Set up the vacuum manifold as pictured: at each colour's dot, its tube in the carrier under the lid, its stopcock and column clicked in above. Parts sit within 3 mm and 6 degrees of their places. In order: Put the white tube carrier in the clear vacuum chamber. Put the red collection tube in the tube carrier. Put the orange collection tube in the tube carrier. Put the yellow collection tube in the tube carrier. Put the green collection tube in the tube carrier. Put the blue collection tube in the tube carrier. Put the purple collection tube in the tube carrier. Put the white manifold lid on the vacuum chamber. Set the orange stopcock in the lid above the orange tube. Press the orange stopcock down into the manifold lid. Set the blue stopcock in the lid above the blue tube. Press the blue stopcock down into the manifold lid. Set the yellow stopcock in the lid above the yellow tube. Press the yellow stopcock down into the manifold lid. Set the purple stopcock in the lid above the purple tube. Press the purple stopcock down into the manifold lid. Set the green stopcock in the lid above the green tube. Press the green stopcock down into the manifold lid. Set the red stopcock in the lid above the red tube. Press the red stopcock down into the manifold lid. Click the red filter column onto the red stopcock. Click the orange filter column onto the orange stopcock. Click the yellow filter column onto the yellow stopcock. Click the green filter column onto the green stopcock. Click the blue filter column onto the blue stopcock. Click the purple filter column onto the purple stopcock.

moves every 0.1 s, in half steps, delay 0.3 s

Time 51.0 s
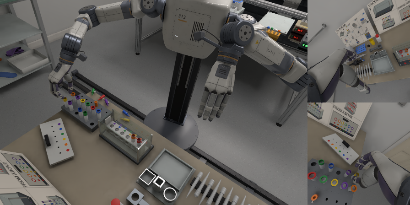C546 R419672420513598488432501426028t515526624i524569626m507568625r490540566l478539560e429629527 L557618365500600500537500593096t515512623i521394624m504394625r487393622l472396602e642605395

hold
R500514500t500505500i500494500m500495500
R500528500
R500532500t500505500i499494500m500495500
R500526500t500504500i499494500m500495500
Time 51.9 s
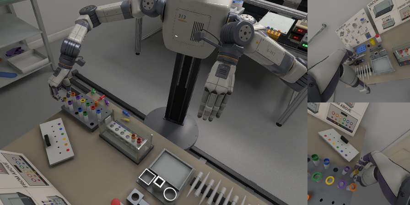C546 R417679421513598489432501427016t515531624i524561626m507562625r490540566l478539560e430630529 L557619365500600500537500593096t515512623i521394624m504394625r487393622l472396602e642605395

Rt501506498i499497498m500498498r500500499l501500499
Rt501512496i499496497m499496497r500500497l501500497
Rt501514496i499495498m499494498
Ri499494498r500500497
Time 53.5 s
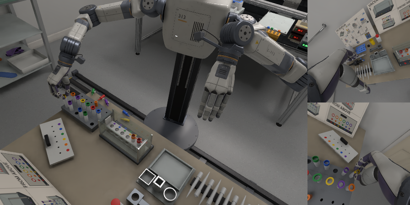C546 R417674421513598488432500427007t515535624i524556625m506558625r491541557l479541552e429629529 L557619365500600500537500593096t515512623i521394624m504394625r487393622l472396602e642605395

R572430458500514500500r500502499
R584446453502514500500
R590460449502514500500
R595472446500514500500
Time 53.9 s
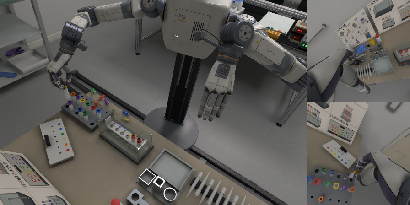C546 R423656417512598487428500431007t515535624i524556625m506558625r490542556l478541551e429629522 L557618365500600500537500593096t515512623i521394624m504394625r487393622l472396602e642605395

R595482446500514500500
R597488444500514500500e537512395
R599496444500514500500
R599502444500514500500
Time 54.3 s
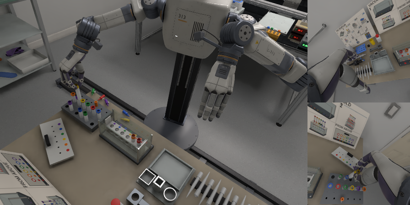C546 R441647407511598486421500438007t515535624i524556625m506558625r490543555l478541551e432634502 L557619365500600500537500593096t515512623i521394624m504394625r487393622l472396602e642605395

R597508446500514500500
R597512446500514500500
R597516446500514500500
R597524446500514500500e571504421
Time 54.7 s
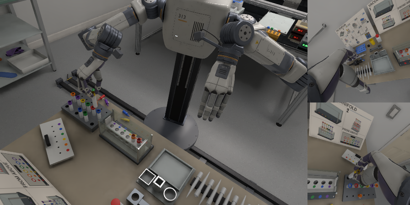C546 R460646396509598485416500446007t515535624i524556625m506558625r490543555l478541551e440637481 L557619365500600500537500593096t515512623i521394624m504394625r487393622l472396602e642605395

R595530446500512500500
R584542453500510502500
R567554463
R542562475500502500500
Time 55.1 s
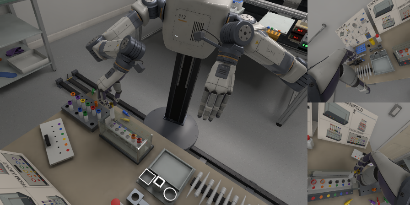C546 R479649384508598484411500455007t515535624i524556625m506558625r490543555l478541551e454639463 L557619365500600500537500593096t515512623i521394624m504394625r487393622l472396602e642605395

R519558490
R504544498
hold
R498506500
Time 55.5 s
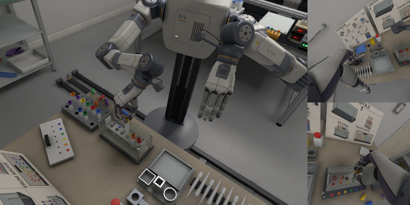C546 R493659376506599484409499459007t515535624i524556625m506558625r490543555l478541551e465642455 L557619365500600500537500593096t515512623i521394624m504394625r487393622l472396602e642605395

hold
hold
R500500500
R500502498504502504500
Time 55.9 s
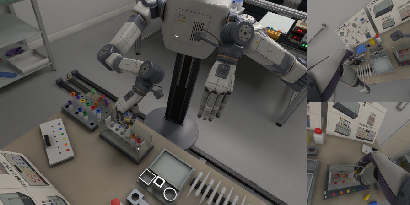C546 R494665376507599484409500459007t515535624i524556625m506558625r490543555l478541551e466645457 L557619365500600500537500593096t515512623i521394624m504394625r487393622l472396602e642605395

R502506496507502509500
R502510496
R502512498
R500512500
R500512502
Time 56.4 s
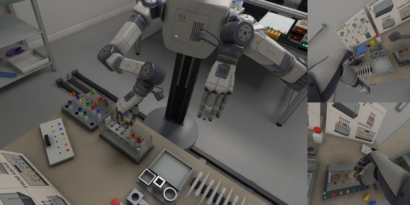C546 R494665376504599487408498460007t515535624i524556625m506558625r490543555l478541551e467644455 L557619365500600500537500593096t515512623i521394624m504394625r487393622l472396602e642605395

R500512500
R500512500e496498502
R500512500
R500512500
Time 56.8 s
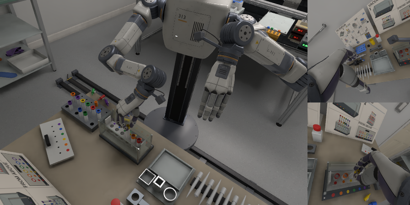C546 R494668375503599487408498460007t515535624i524556625m506558625r490543555l478541551e468645455 L557619365500600500537500593096t515512623i521394624m504394625r487393622l472396602e642605395

R500512500
R500512500
R500512500
R500512500
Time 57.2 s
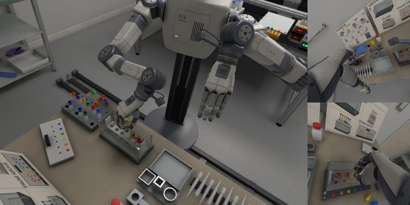C546 R494670375503599487408498460007t515535624i524556625m506558625r490543555l478541551e467645456 L557619365500600500537500593096t515512623i521394624m504394625r487393622l472396602e642605395

R500512500
R500512500
R500512500
R500512500
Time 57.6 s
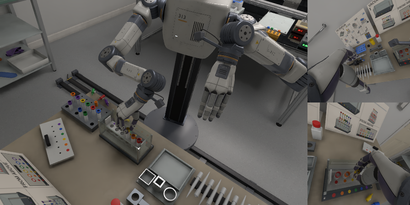C546 R494672375503599487408498460007t515535624i524556625m506558625r490543555l478541551e467646457 L557619365500600500537500593096t515512623i521394624m504394625r487393622l472396602e642605395

R500512500
R500510500
R500508500
hold
